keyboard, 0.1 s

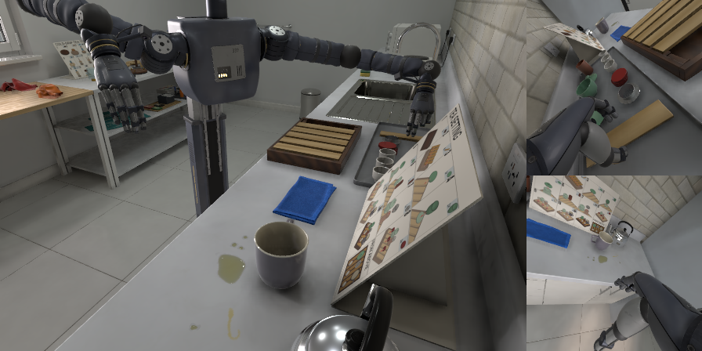R -298 240 706, 0 100 0, 58 0 -82, 96, tips 15 -12 123, 21 106 124, 4 106 125, -13 107 122, -28 104 102. L 551 423 1127, -1 100 0, 41 0 91, 54, tips 15 -13 124, 23 -81 125, 6 -82 125, -10 -40 66, -21 -39 59. Base. Camera 1364, 0 48 88, 100 0 0

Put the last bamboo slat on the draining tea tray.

-
